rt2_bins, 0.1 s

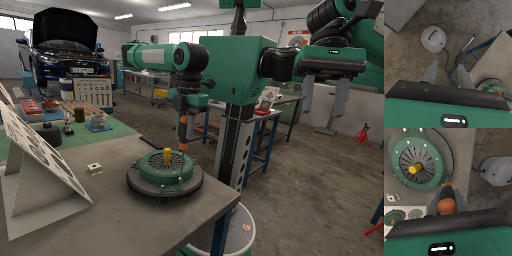R 552 148 248, 0 -1 -100, -7 100 -1, 29. L 502 456 384, 43 21 -88, 42 -91 0, 45. Base. Camera 948 489 445, -74 -59 -33, -64 76 9

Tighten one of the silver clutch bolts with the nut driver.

0 129 129 128 128 130 165 254 128 128 128 128 128 128 150 128 128 128
